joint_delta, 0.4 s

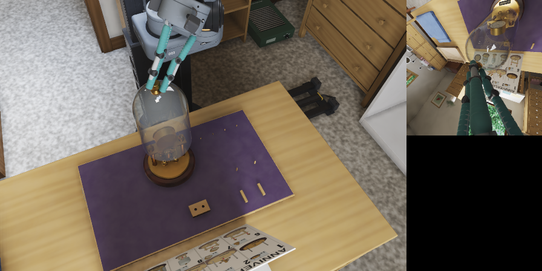R joints -34 58 -8 96 -47 71 116, 489 -175 395, 31 -58 -76, -36 67 -65, 24. Torso joints 730. Base. Camera 1005 -293 975, -49 23 -84, 41 91 0

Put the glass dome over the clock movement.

R469519505597474399610476
